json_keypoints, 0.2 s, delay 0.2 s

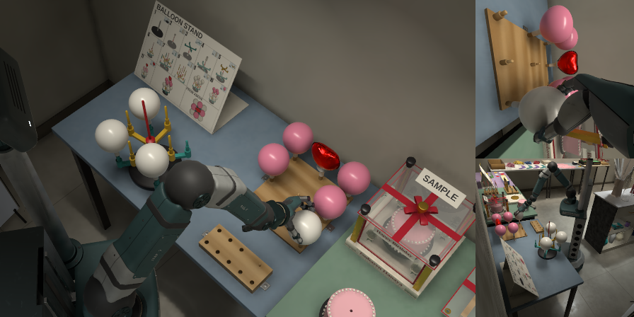R 584 215 151, 50 -28 -82, 48 88 0, 89, tips 15 -5 124, 21 100 125, 4 98 126. Base. Camera 243 -533 1597, 11 57 -82, 98 -18 1
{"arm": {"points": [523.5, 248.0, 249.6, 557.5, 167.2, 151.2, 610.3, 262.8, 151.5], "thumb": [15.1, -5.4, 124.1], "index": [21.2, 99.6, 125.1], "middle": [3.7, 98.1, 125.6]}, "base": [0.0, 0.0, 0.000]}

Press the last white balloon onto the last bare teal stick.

{"arm": {"points": [523.6, 248.1, 259.2, 562.3, 176.0, 160.6, 605.6, 254.6, 161.0], "thumb": [15.2, 9.9, 126.0], "index": [21.1, 88.7, 127.2], "middle": [4.6, 93.0, 125.6]}, "base": [0.1, 0.0, 0.000]}
